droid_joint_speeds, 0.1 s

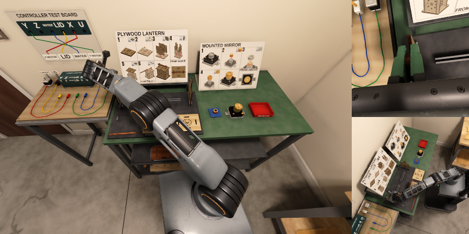R joints -38 57 42 -39 53 62, 678 364 210, 69 -10 -72, -14 -99 0, 6. Torso joints 520. Camera 13 152 679, 59 -12 -80, -20 -98 0

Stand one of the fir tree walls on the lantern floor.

[-0.10, -0.57, 0.49, 0.00, 0.13, 0.04, 1.00, 0.000]
